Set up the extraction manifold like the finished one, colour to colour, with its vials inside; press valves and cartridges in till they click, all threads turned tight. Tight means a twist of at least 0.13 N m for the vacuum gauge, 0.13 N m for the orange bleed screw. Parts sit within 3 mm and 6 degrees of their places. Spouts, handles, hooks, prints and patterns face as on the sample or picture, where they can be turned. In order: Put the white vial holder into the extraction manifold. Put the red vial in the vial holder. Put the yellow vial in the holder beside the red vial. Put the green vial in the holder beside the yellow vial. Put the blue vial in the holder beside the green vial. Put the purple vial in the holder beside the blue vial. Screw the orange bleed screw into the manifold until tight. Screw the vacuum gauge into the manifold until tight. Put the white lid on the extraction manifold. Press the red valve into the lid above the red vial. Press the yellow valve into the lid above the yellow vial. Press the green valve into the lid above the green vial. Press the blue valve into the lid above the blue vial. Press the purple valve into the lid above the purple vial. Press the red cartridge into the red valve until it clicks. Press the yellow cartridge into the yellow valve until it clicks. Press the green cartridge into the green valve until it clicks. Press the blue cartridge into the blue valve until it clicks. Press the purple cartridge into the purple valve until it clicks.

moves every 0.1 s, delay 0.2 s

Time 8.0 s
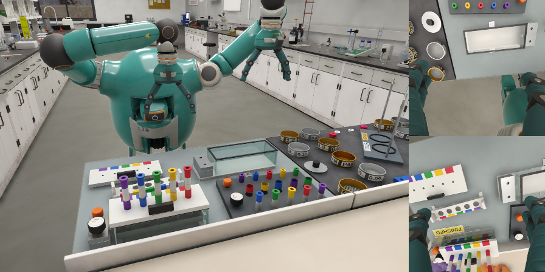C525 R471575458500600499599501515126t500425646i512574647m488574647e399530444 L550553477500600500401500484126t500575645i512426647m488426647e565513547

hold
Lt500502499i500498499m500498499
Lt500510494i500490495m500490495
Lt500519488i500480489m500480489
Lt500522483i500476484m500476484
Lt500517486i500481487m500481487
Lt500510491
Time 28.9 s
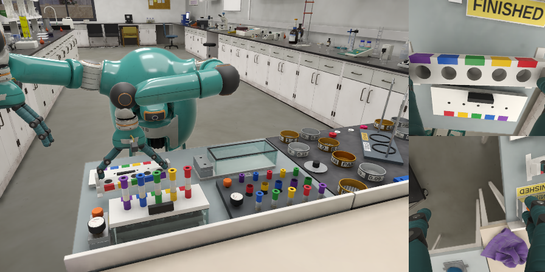C525 R384575398500600499599500515126t500425646i512574647m488574647e340541455 L448612424501600499408500462126t500588632i512405636m488405636e514551455

L537492519500494500500t500537462i500478473m500478473
L537494519500482500500t500537462i500479474m500478473
L535495518500473500500t500536463i500479475m500478474
L533496516501467500500t500535464i500479475m500479475e531489518
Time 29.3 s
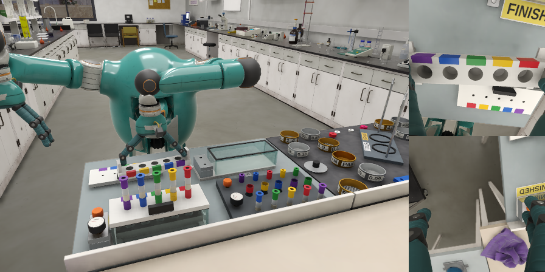C525 R384575398500600499599500515126t500425646i512574647m488574647e340541455 L463607432500600499411500455126t500590631i512407637m488407637e530546460

L529497514501466500500t500534464i500479475m500479475
L527496513501465499500t500534464i500478474m500478474
L525496513500465499500t500533465i500478474m500478474
L524497512500465500500t500533465i500477473m500477473
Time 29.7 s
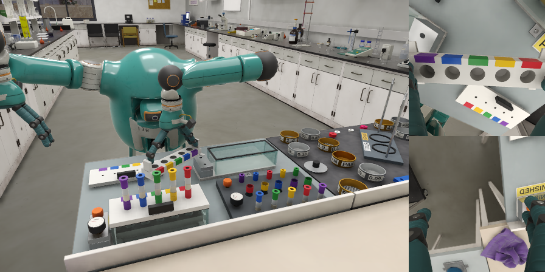C525 R384575398500600499599500515126t500425646i512574647m488574647e340541454 L477605439500600499442500418126t500593629i512410639m488410639e544542468

L523497512500465500500t500533465i500477473m500477473
L523497511501465500500t500532465i500477473m500477473
L522497511500465500500t500532465i500477473m500477473
L522498511500466500500t500532465i500477473m500477473e518494520
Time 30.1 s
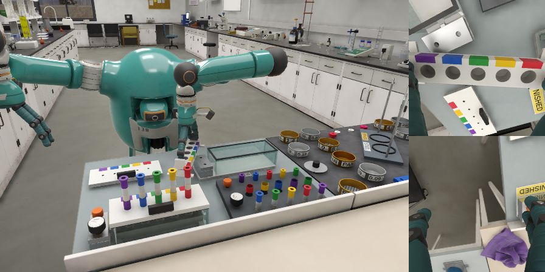C525 R384575398500600499599500515126t500425646i512574647m488574647e340541454 L488604445501600499492499400126t500593629i512410639m488410639e554540475

L521497511500466500500t500532465i500477473m500477473e516493520
L521497511500465500500t500532465i500477473m500477473e514493520
L522497511500465500500t500532465i500477473m500477473
L522497510500465500500t500532466i500477473m500477473
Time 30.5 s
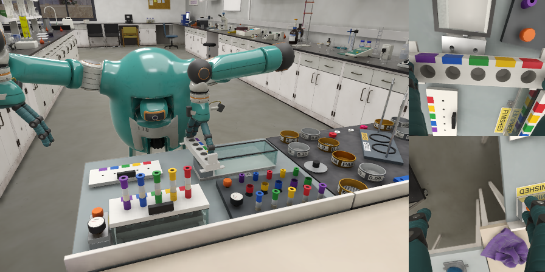C525 R384575398500600499599500515126t500425646i512574647m488574647e340541454 L498602450501600499549499413126t500593629i512410639m488410639e563537486

L523497511500465501500t500532466i500477473m500477473
L523497512500466501500t500532466i500477473m500477473
L524497512501466500500t500532466i500477473m500476473
L525497512501465500500t500532466i500477473m500476473
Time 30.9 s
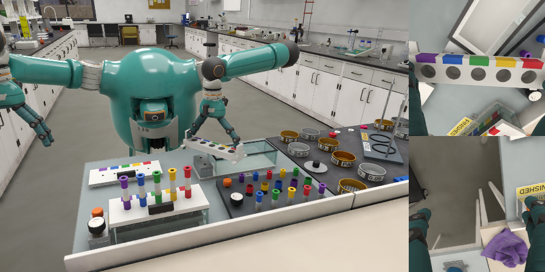C525 R384575398500600499599500515126t500425646i512574647m488574647e340541454 L507601454500600499583499444126t500593628i512411640m488411640e568537494

L526497514500465500500t500532466i500476473m500476473
L529497515500465500500t500532466i500476473m500476473
L532498516500467500500t500532466i500476473m500476473
L535501517500471500500t500532466i500476473m500476473
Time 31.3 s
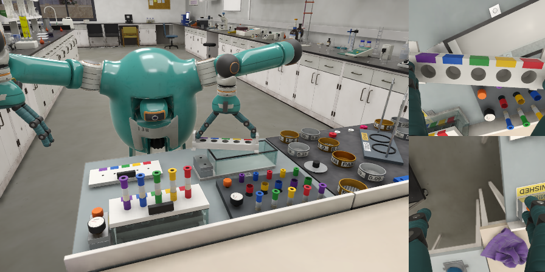C525 R384575398500600499599500515126t500425646i512574647m488574647e340541454 L518600460500600499600500493126t500593629i512411640m488411640e574537506

L530506515500480500500t500532466i500476473m500476473
L520511510500491500500t500532466i500476473m500476473
L509510505t500532466i500476473m500476473
L503505502500500499500t500532466i500476473m500476473
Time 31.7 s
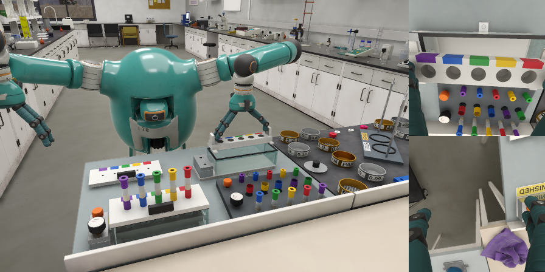C525 R384575398500600499599500515126t500425646i512574647m488574647e340541454 L532602467500600499595501530126t500593629i512411640m488411640e580539524

Lt500532466i500476473m500476473
Lt500532466i500476473m500476473
Lt500532466i500476473m500476473
Lt500532466i500476473m500476473
Lt500532466i500476473m500476473
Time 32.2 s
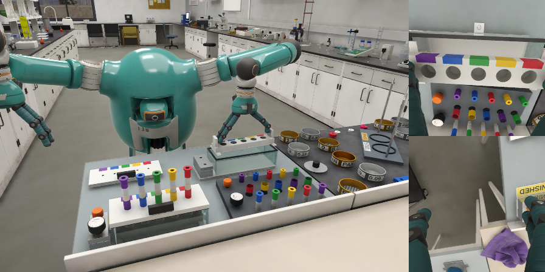C525 R384575398500600499599500515126t500425646i512574647m488574647e340541454 L533604468501600499595500530126t500593629i512411640m488411640e580539525

Lt500532466i500476473m500476473
Lt500532466i500476473m500476473
Lt500532466i500476473m500476473
Lt500532466i500476473m500476473
Lt500532466i500476473m500476473
Lt500532466i500476473m500476473
Lt500532466i500476473m500476473
L500500500500500501500t500532466i500476473m500476473
L500502502501499502500t500532466i500476473m500476473
L500503503501499503500t500532466i500476473m500476473
L500504502t500532466i500476473m500476473
L500504501t500532466i500476473m500476473
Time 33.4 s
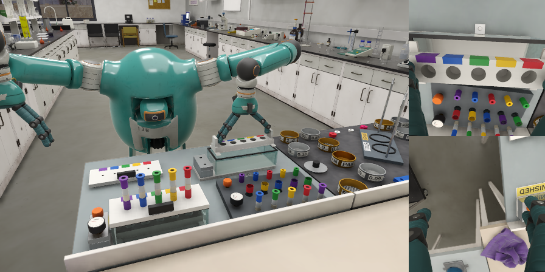C525 R384575398500600499599500515126t500425646i512574647m488574647e340541454 L532604468498600500595501531126t500593629i512411640m488411640e580539526

L500505500t500532466i500476473m500476473
L500506500t500532466i500476473m500476473
L500507500t500532466i500476473m500476473
L500509500t500532466i500476473m500476473
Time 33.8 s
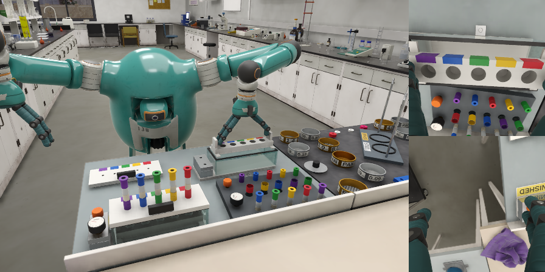C525 R384575398500600499599500515126t500425646i512574647m488574647e340541454 L533607468497600500595503531126t500593629i512411640m488411640e580539526

L500512500t500532466i500476473m500476473
L500515500t500532466i500476473m500476473
L500517500t500532466i500476473m500476473
L500517499t500532466i500476473m500476473
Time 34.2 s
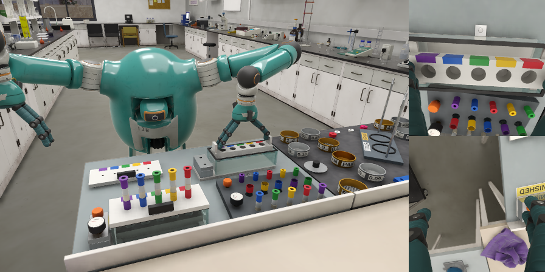C525 R384575398500600499599500515126t500425646i512574647m488574647e340541454 L533611468497600500595502531126t500593629i512411640m488411640e580540526

L500517500t500532466i500476473m500476473
L500515500t500532466i500476473m500476473
L500512500t500532466i500476473m500476473
L500508500t500532466i500476473m500476473
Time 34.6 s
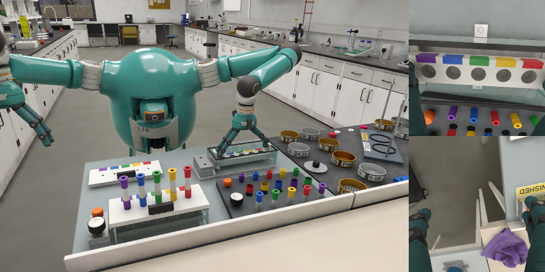C525 R384575398500600499599500515126t500425646i512574647m488574647e340541454 L533619468497600500595502531126t500593629i512411640m488411640e581542524

L500506500t500532466i500476473m500476473e499498498
L500504500t500532466i500476473m500476473
Lt500532466i500476473m500476473
L500501500t500532466i500476473m500476473
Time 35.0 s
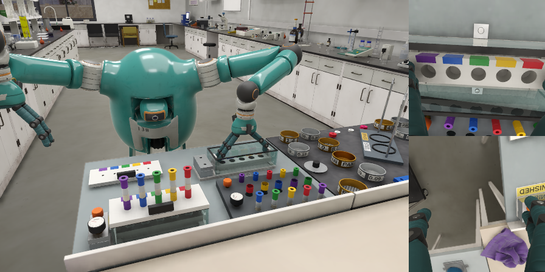C525 R384575398500600499599500515126t500425646i512574647m488574647e340541454 L533623468497600500595503531126t500593629i512411640m488411640e581542523

Lt500532466i500476473m500476473
Lt500532466i500476473m500476473
Lt500532466i500476473m500476473
Lt500508497i500488489m500487489
Lt500504502i500492493m500492493
Lt500495508i500502500m500502500
Lt500486512i500508504m500511505
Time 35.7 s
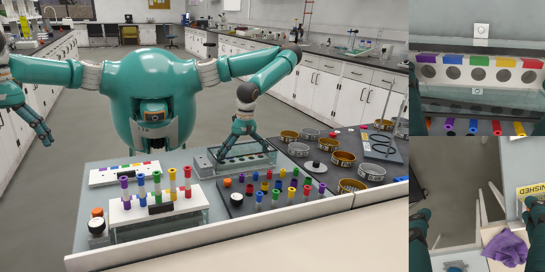C525 R384575398500600499599500515126t500425646i512574647m488574647e340541454 L533623468497600500595503531126t500593629i512411640m488411640e580542523

Lt500482512i500513506m500514506
Lm500510503
Li500506501
hold
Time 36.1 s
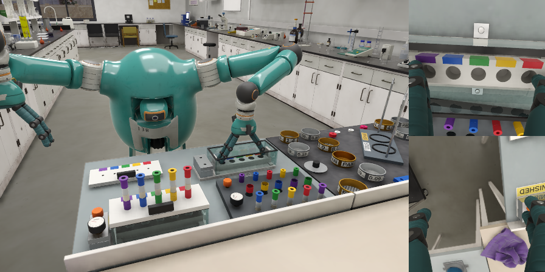C525 R384575398500600499599500515126t500425646i512574647m488574647e340541454 L533623468498600500595502531126t500582642i512420645m488421646e580542522

hold
L500496500t500494500i500506500m500506500
L500491500t500488500i500512500m500512500
L500483501t500489500i500512500m500512500
